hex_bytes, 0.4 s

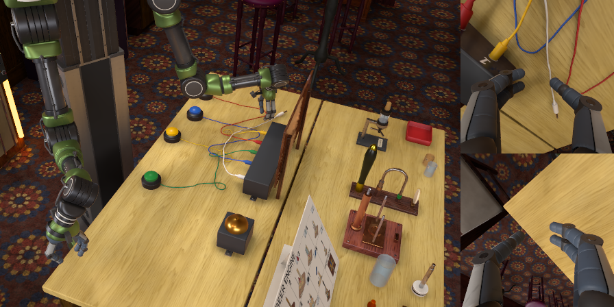R -400 1155 842, 0 100 0, 78 0 63, 40, tips 0 -29 145, 12 28 147, -12 28 147. L 234 1196 1662, 0 100 -7, -38 6 92, 40, tips 0 29 146, 12 -28 147, -12 -28 146. Base. Camera 1277, 4 65 76, 100 -7 0

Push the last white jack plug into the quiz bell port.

8018047FE800800800AED8008008008008008008008008004419AC8167967CC583B01800800800800800800800800800800800800
